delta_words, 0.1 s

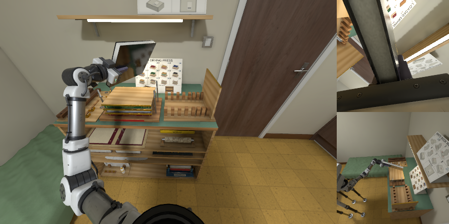R -225 191 588, 37 13 92, -77 -51 39, 24. Base. Head 0 39. Camera 551, 0 63 78, 100 0 0

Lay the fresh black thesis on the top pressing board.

R left 42 down 16 near 1 tipnear 4 cw 4 tipright 20 close 24 B500500500
